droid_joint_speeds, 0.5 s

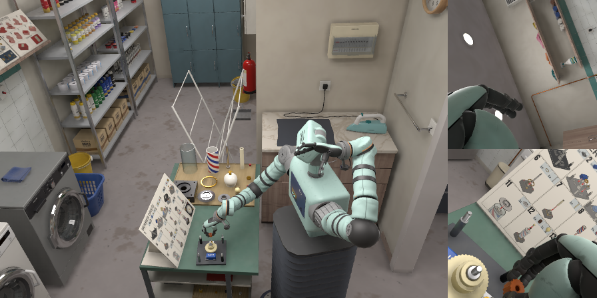R joints 31 17 -34 104 41 -118 96, 481 -110 961, 0 0 -100, 97 -25 0, 11, tips 13 26 104, 21 49 105, 6 52 105. L joints 159 91 -49 124 142 -139 56, 155 257 1630, 81 54 -21, -58 69 -44, 81, tips 13 10 103, 18 -89 104, 3 -90 105. Torso joints 361. Base. Camera 545 1124 2340, -11 -81 -57, -98 17 -6

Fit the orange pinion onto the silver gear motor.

[-0.03, 0.03, -0.09, -0.09, -0.12, 0.20, -0.02, 0.99, 0.000, 0.000, 0.000, 0.000, 0.000, 0.000, 0.000, 0.000, 0.000, 0.00, 0.00, 0.00, 0.00, 0.00, 0.00, 0.00, 0.00, 0.000, 0.000, 0.000, 0.000, 0.000, 0.000, 0.000, 0.000, 0.000, 0.000, 0.000, 0.000, 0.000]
